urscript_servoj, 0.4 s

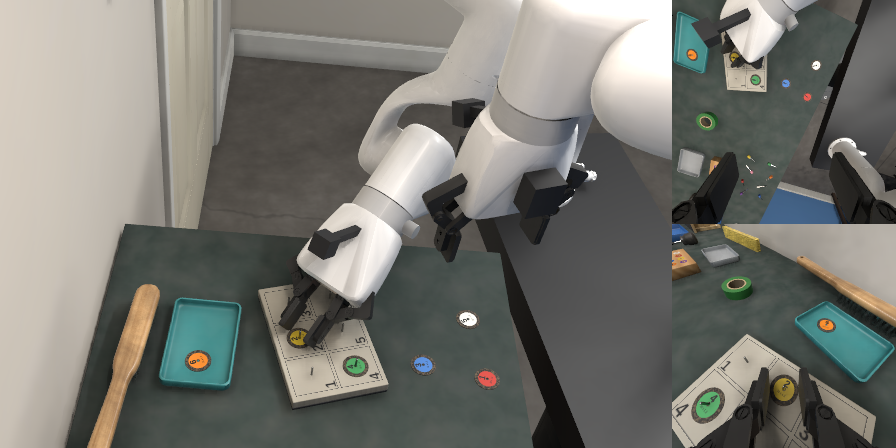R joints 49 27 -17 138 -16 -42 14, 517 35 42, 61 56 -56, 67 -74 0, 31. L joints 44 -24 -10 118 -3 84 -43, 366 138 285, 1 -3 -100, -98 -19 -1, 89. Camera 672 712 880, -18 -70 -69, -98 15 10
servoj([0.8616, 0.4700, -0.2929, 2.4140, -0.2858, -0.7335, 0.2440]) # right
rq_move(167) # right
servoj([0.7704, -0.4178, -0.1713, 2.0519, -0.0517, 1.4719, -0.7583]) # left
rq_move(0) # left

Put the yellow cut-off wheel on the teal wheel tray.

servoj([0.8605, 0.4419, -0.2925, 2.4185, -0.2936, -0.7061, 0.2453]) # right
rq_move(178) # right
